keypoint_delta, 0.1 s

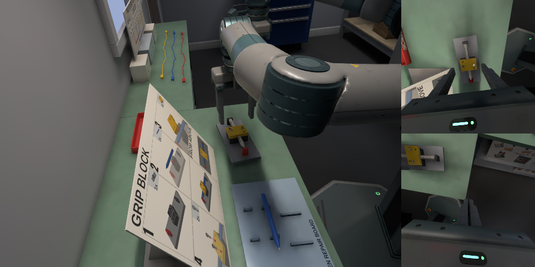R 158 446 898, 0 100 0, -11 0 99, 3. L 65 494 666, 0 100 0, 98 0 20, 82. Base. Camera 597, -6 64 77, 100 9 0

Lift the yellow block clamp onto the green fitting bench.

R500500500499500505500500496 L501515500499500499499500499 B500500500
